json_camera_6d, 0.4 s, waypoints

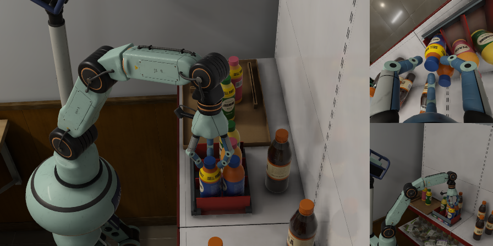R 65 94 1346, 3 85 53, 88 -27 38, 42, tips 0 -29 146, 25 15 147, -25 14 146. Base. Camera 1199, -6 -71 -70
{"arm": {"position": [0.065, 0.094, 1.346], "rotation": [-0.467, -0.457, 0.757, 0.884, -0.273, 0.381], "gripper": 0.042, "thumb": [0.000, -0.029, 0.146], "index": [0.025, 0.015, 0.147], "middle": [-0.025, 0.014, 0.146]}, "base": [0.000, 0.000, 0.000]}

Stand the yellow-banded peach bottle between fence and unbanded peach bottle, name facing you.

{"arm": {"position": [0.068, 0.063, 1.340], "rotation": [-0.404, -0.472, 0.783, 0.914, -0.241, 0.326], "gripper": 0.046, "thumb": [0.000, -0.031, 0.146], "index": [0.027, 0.015, 0.147], "middle": [-0.027, 0.016, 0.146]}, "base": [0.000, 0.000, 0.000]}
